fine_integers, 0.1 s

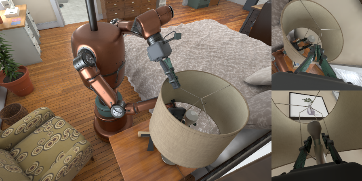R 713 -415 477, 29 -71 65, -93 -38 0, 44. L 608 -383 674, 61 -39 -69, -24 -92 31, 3. Camera 582 -831 1079, -21 65 -73, 95 32 1
71323,-41533,47719,8393,-5651,18172,4358,60813,-38324,67415,25795,-1665,9709,333

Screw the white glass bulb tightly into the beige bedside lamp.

71216,-41627,47716,8364,-5748,17875,5858,60755,-38355,67363,25818,-1614,9692,0
